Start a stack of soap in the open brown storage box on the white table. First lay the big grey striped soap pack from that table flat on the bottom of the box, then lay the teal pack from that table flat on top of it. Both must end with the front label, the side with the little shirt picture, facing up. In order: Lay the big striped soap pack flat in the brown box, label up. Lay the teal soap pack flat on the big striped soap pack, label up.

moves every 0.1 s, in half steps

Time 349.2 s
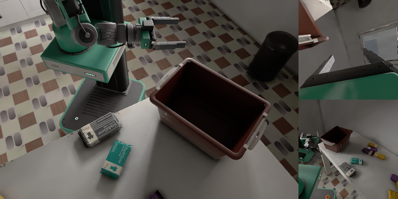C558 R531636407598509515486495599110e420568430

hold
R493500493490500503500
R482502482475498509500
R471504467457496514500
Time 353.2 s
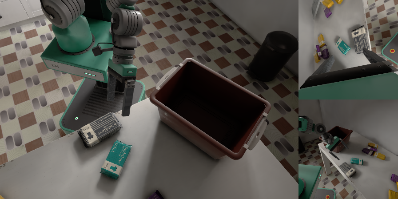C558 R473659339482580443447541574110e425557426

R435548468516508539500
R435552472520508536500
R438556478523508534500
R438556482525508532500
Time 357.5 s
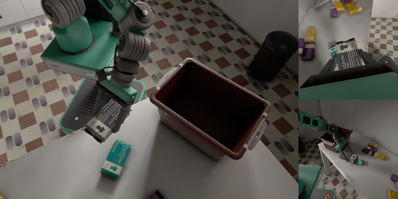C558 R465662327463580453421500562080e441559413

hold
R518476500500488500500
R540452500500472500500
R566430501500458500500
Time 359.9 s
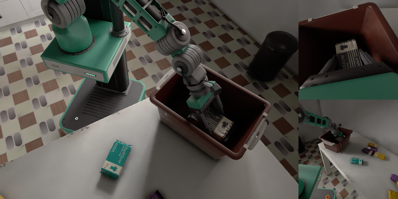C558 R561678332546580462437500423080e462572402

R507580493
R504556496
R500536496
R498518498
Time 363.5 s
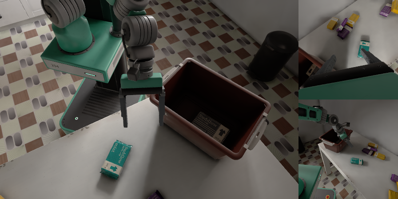C558 R495650318502583444400501498095e436555416

R424588465502542502500
R432598467502540502500
R437596468502538500500
R445584471502534500500
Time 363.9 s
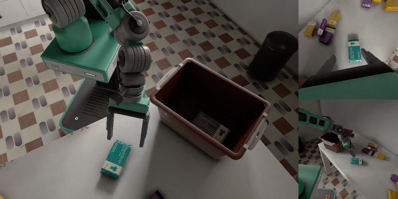C558 R481668312486584447403500526095e443561407

R456568478500526500500
R475538488500516500500
R490516497
hold
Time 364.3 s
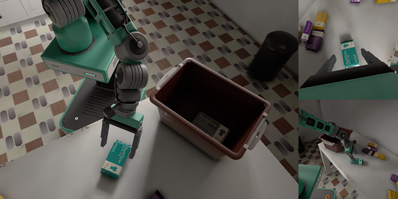C558 R475677309480584450407500538095e447565401

R498500500
hold
R498506496
R497520488
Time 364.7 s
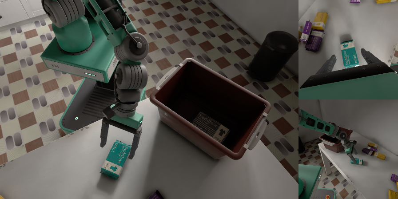C558 R474678308480584450407500538095e447565401

R492532481500498500500
R492536479
R492536479
R492536479
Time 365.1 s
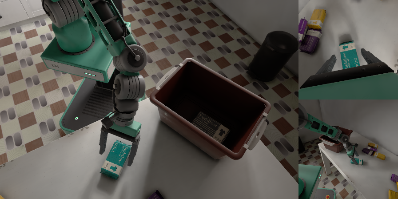C558 R473685304480584450407500537095e449568397

R492532481500500500485
R494524484
R495516490
R497508494
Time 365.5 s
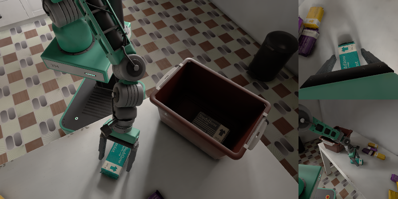C558 R472690301480584450407500537095e450571393

hold
hold
R500500500500500500460
R500500500500500500460
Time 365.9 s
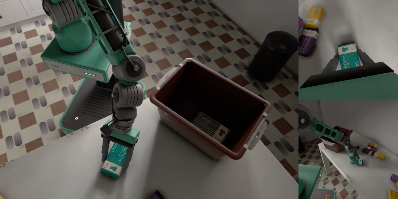C558 R472690301480584450407500537067e450571393

R500500500500500500460
R500500502500500500490
R500500502500500500490
R500500500500500500490
Re493508509
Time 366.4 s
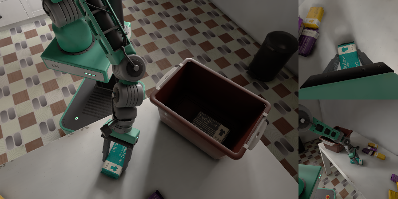C558 R472690301480584450407500537066e450571393

hold
hold
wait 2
R500480500
R502456502500498500500
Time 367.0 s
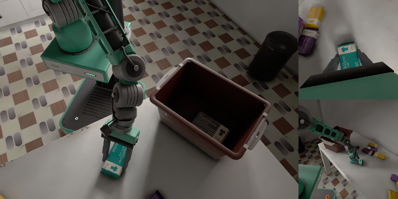C558 R472689301480584450407500537066e450572394

R510426503498492500500
R521414506500484500500
R533408509500474500500
R539412510500468500500
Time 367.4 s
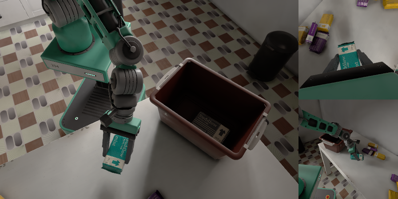C558 R476674302485584448404500527066e444564401

R537428510500470500500
R531444509500476500500
R519468506502486500500
hold
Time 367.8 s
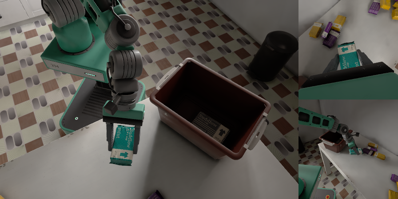C558 R482662304494584446401500511066e440560406

hold
hold
hold
R519480506500490500500
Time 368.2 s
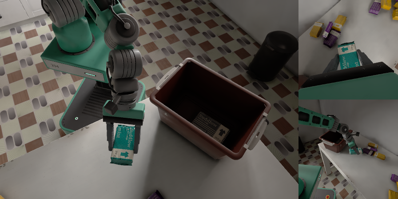C558 R482662304495584446401500510066e440560406

R537458512500480500500
R556434518500470500500
R566428521500464500500
R579432526500460500500
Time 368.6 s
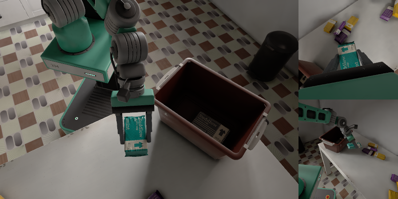C558 R493650308506584446401500489066e437557410

R586446534500460500500
R593464541500460498500
R599478546500460498500
R601488548500458498500
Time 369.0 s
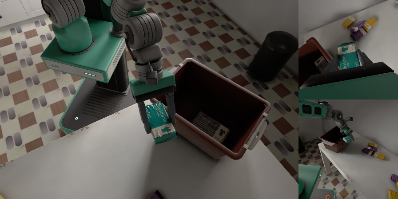C558 R512643316520584449407500462066e437556413

R603492550500458500500
R603494550502460500500
R606496552502460498500
R606504552500460498500
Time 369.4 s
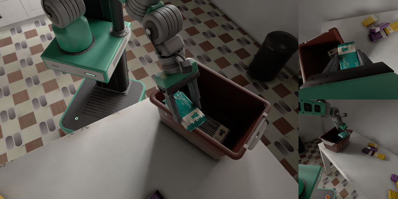C558 R533643326533584457421500439066e441557412

R605514550500460498500
R597538541500466498500
R583566528500476498500
R563590512500486498500
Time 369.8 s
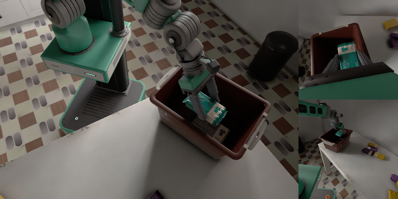C558 R549649332541584464434500425066e450561408

R548604501
R538610494
R534608495
R528590495
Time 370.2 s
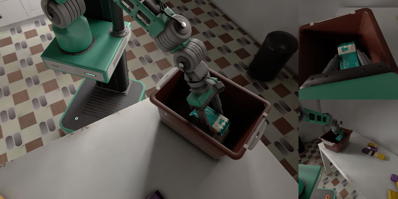C558 R559672332542584466437500423066e460570402

R520572496
R514548495
R510532497
R504516498
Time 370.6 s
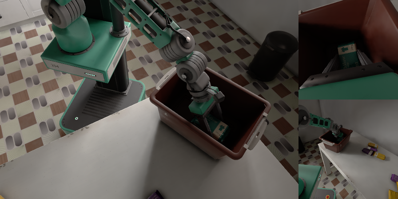C558 R562681332542584466436500423066e466576399

hold
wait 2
R500500500500500500519
hold
hold
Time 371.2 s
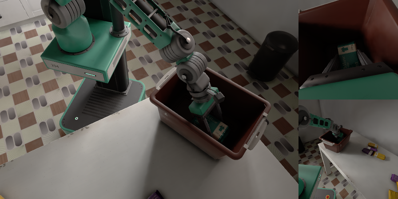C558 R562682331542584465436500423066e466576399

hold
hold
hold
R498496502
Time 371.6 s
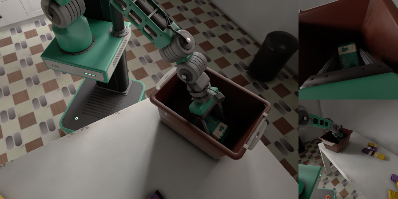C558 R562682332542584465436500423085e466576399

R492472505
R485444512
R476412517
R468398523
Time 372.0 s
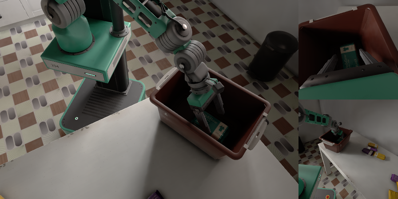C558 R559670334543583465436500423085e462571402

R463390528
R453396535500500500500
R436420545498500498500
R421446554498500496500
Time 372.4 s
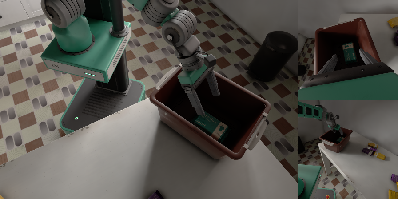C558 R550652340544582464436500423085e448560411

R411456559496500496500
R415452555495500494500
R430446543496500496500
R451446529498500498500
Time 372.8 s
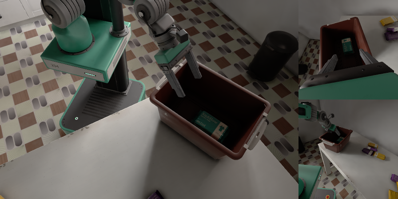C558 R533641351548579461437500423085e429554423

R473464515
R490486505500500500500
R498500500
hold
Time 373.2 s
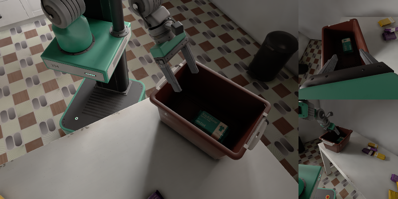C558 R531638352548579461437500423085e424553426

hold
hold
hold
hold
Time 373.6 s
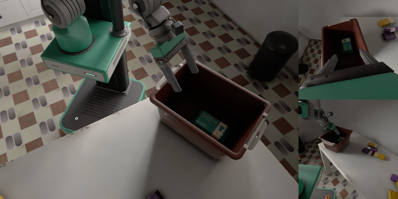C558 R531638352548579461437500423085e424553426

hold
hold
hold
hold
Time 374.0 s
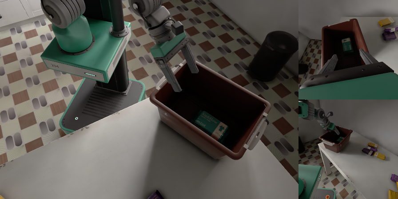C558 R531638352548579461437500423085e424553426

done
